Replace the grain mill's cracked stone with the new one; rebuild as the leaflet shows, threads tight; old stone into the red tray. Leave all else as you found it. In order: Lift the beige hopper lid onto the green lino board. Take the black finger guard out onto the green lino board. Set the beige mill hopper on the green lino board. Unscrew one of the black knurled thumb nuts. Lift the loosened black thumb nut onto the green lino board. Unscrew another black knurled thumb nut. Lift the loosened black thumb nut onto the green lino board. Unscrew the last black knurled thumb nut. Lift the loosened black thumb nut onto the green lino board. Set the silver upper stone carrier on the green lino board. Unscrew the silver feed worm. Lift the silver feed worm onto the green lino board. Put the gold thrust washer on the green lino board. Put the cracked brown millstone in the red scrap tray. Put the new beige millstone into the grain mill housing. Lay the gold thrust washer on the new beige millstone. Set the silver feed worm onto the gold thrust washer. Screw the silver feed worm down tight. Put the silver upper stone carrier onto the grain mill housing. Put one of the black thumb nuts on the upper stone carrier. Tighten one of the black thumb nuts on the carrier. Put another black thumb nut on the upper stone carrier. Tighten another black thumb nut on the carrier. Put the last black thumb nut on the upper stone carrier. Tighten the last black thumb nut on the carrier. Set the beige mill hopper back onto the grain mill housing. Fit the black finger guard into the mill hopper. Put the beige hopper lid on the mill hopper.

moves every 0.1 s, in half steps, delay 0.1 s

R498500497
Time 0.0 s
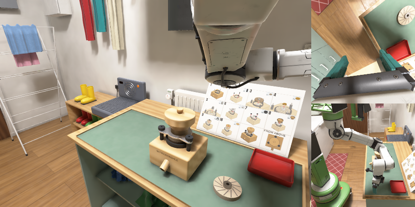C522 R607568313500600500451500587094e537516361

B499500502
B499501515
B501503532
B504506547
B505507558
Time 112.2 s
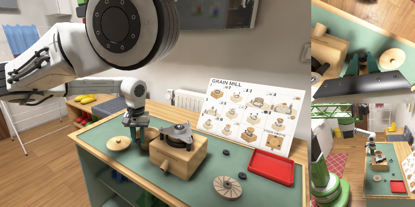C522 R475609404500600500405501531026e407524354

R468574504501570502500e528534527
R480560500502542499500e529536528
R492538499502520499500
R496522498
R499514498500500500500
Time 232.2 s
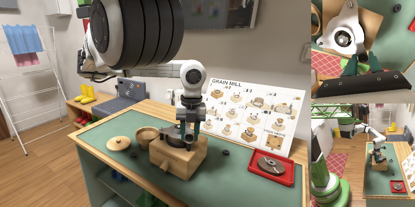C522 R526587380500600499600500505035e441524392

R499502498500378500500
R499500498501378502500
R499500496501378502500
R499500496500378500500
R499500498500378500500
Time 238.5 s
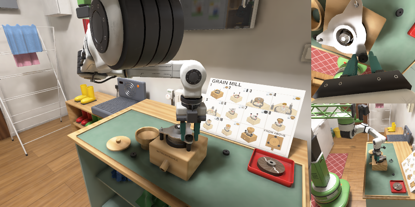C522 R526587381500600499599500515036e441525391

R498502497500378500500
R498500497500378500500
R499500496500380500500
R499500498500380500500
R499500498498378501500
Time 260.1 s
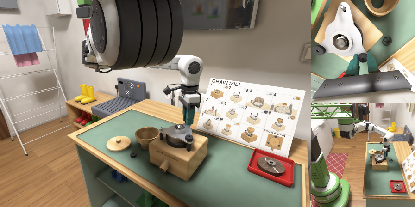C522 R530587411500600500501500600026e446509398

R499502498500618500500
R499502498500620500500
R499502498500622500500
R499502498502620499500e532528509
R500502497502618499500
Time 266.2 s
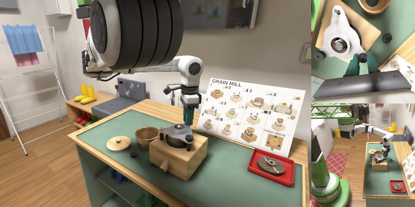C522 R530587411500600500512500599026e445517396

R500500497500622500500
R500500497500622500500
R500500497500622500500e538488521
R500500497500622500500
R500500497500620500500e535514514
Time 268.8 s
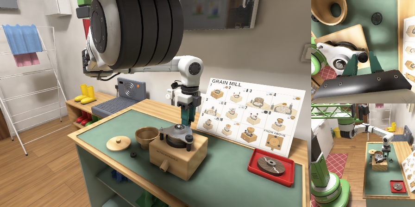C522 R531587410500600500552500585036e445521395

R499500498500378500500
R499500498500378500500
R498500497500378500500
R498500497500378500500e536544498
R499500498500378500500
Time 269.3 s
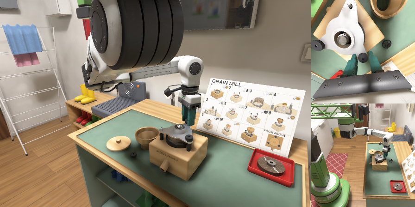C522 R530587410500600500447500585036e446531391

R499500498500378500500
R500500497500378500500e539546496
R500500497500378500500
R499500498500378500500
R498500497500378500500e544548489
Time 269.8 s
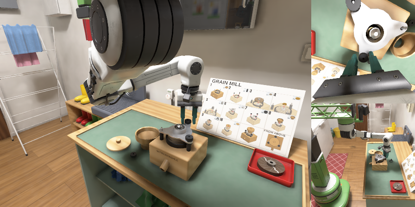C522 R531587411500600500401500489036e449543386

R498500497500378500500
R499500498500382500500e544538492
R500502497500398500500e532510509
R499500498500420500483e518480524
R499500498500454500500
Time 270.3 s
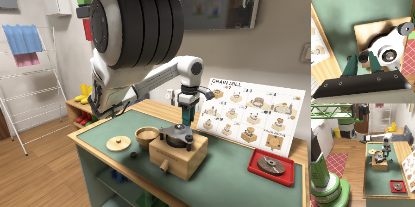C522 R531587411500600500452500412036e451549383

R498498497500482500500e519490518
hold
hold
R499500498
hold
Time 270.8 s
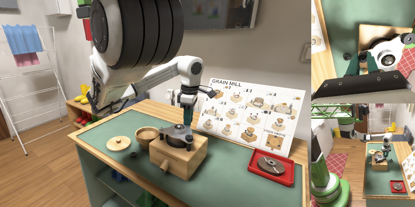C522 R530587410500600500459500409024e450548384

hold
R499500498500506500500
R499500498500532500490e511460534
R499500498500562500500e501424552
R499500498500590500500e506424551
R499500498500610500500
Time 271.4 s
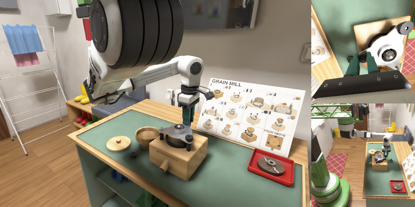C522 R530587410500600500427500432024e447536389

R499500498500622500500e522458533
R499500498500624500500
R499500498500622500500e527464530
R499500498500620500500
R499500498500618500500
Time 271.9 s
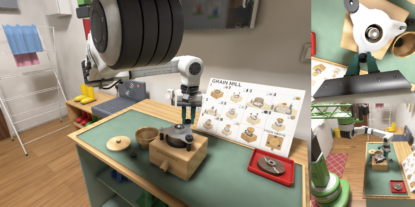C522 R530587410500600500406500535024e445524394

R502500499500614500500
R502500499500614500500
R502500499502618499500
R502500499502622499500
R500500497502622499500e534480522
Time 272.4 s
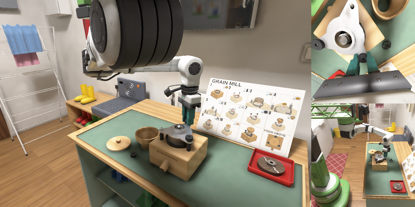C522 R530587411500600500485500599024e445517396

R500500497500622500500
R500500497500622500500
R500500497500622500500e536486521
R500500497500622500500
R500500497500622500500e534506515
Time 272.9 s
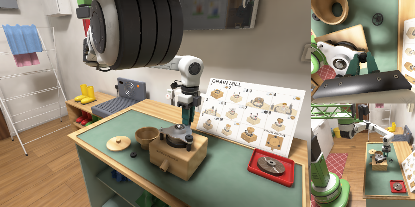C522 R530587411499600500582500557024e446509399

R500500497500618500500e530522510
R500500497499616498500
R500500497499616498500
R500500497500606500500e532512513
R499500496500590500511
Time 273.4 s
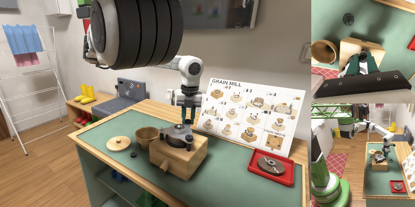C522 R530587411500600500591500458024e447508399

R499500496500560500500
R499500496500528500500
hold
R499500498
R499500498500480500500
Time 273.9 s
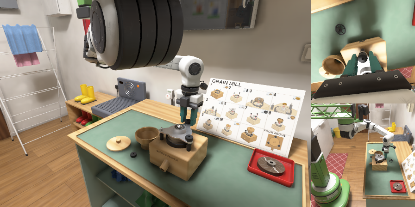C522 R531588410500600500576500434035e447508399

R499500498500450500500
R499500498500418500500
R499500498500394500500e526536505
R499500498500382500500
R499500498502380499500
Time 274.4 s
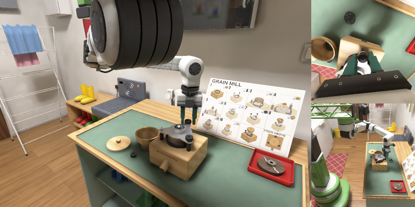C522 R531587411500600500600500504035e446513398

R498500497500378500500e525538504
R498500497500378500500
R499500498500378500500
R500500497500378500500
R500500497500378500500
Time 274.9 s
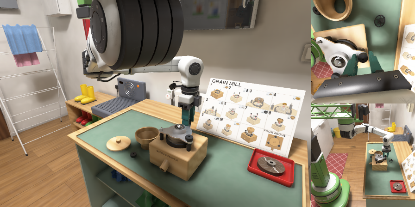C522 R530588410500600500540500591035e445522395

R499500498500378500500e533542500
R498500497500378500500
R499500498500378500500
R500500497500378500500
R499500498500378500500e538544497
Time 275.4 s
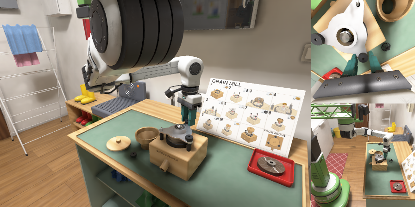C522 R531588411500600500436500577035e446533391

R498500497500378500500
R498500497500378500500
R500500497500378500500e542546493
R499500498500378500500
R499500498500378500500
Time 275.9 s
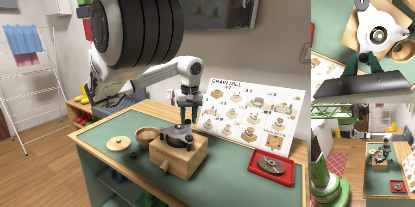C522 R531587411500600500403500476035e449545385

R498502497500378500500e546546488
R499502496500390500500e537522502
R498500497500410500483e522490519
R499498498500440500500e516478525
R499498498500472500500
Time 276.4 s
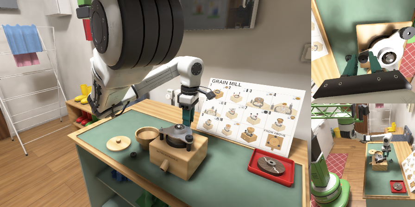C522 R530588411500600500457500410035e451549383

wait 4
R499500498500500500490
hold
hold
R499500498500532500500e507450540
R499500498500566500500e498416557
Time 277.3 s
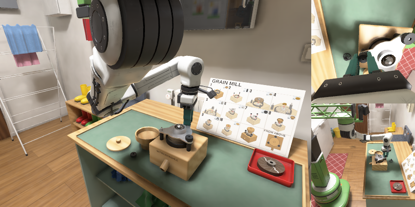C522 R530588411500600500452500412026e449545385

R499500498500594500500
R499500498500610500500e516450538
R499500498500620500500
R499500498500622500500e524460532
R499500498500622500500
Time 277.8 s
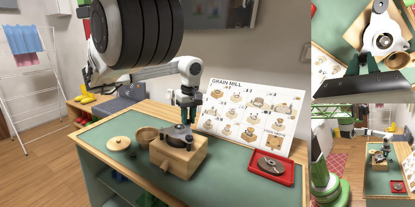C522 R530588410500600500400500491026e445529392

R499500498500620500500
R500500497500618500500
R500500497500616500500
R500500497500618500500
R500500497500620500500
